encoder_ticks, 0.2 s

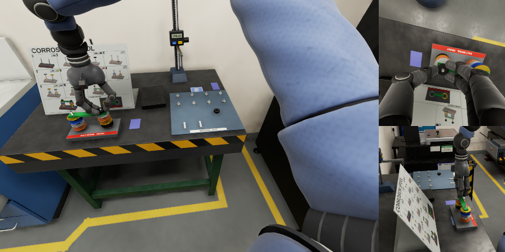R joints 120 10 -113 95 -70 28 91, 753 86 123, 0 1 -100, 12 99 1, 15, tips 0 -20 175, 15 17 177, -15 18 178. Torso joints 511. Base. Camera 133 -33 531, 67 -27 -69, -38 -93 0
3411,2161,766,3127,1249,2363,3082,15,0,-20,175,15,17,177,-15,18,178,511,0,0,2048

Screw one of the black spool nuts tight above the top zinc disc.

3413,2161,765,3129,1252,2362,3066,16,0,-21,175,15,18,177,-15,20,178,511,0,0,2048
